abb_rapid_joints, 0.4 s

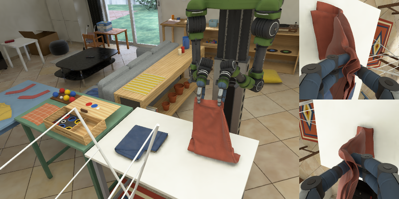R joints -34 2 131 -24 -70 -161, 515 -11 1114, 44 8 -90, -89 -14 -44, 0, tips 0 -5 145, 12 10 148, -12 11 148. L joints -26 -3 137 -31 -70 -157, 516 111 1128, 50 4 -87, 86 8 50, 0, tips 0 8 145, 12 -8 147, -12 -6 148. Torso joints 710. Base. Camera 1606 420 1852, -69 -50 -52, -54 84 -9
T_ROB_R: MoveAbsJ [-33.7,2.2,130.8,-23.5,-70.2,-161.0], vmax, fine, tool0;
T_ROB_R: g_MoveTo 0.0;
T_ROB_R: Set_thumb [0.0,-5.4,145.4];
T_ROB_R: Set_index [11.5,10.0,147.9];
T_ROB_R: Set_middle [-11.5,10.6,147.5];
T_ROB_L: MoveAbsJ [-25.7,-2.9,137.1,-30.9,-70.2,-156.8], vmax, fine, tool0;
T_ROB_L: g_MoveTo 0.0;
T_ROB_L: Set_thumb [0.0,7.6,145.0];
T_ROB_L: Set_index [11.5,-7.6,146.9];
T_ROB_L: Set_middle [-11.5,-6.3,147.5];
Set_torso [709.6];
Set_base [0.0,0.0,0.0];

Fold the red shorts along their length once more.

T_ROB_R: MoveAbsJ [-33.6,2.5,131.0,-23.4,-70.7,-161.4], vmax, fine, tool0;
T_ROB_R: Set_thumb [0.0,25.8,124.8];
T_ROB_R: Set_index [11.5,-17.0,133.3];
T_ROB_R: Set_middle [-11.5,-15.4,133.7];
T_ROB_L: MoveAbsJ [-25.5,-2.5,137.5,-30.7,-70.8,-157.3], vmax, fine, tool0;
T_ROB_L: Set_thumb [0.0,-22.0,125.9];
T_ROB_L: Set_index [11.5,16.8,133.5];
T_ROB_L: Set_middle [-11.5,20.0,132.4];
Set_torso [751.9];
Set_base [0.1,0.0,0.0];
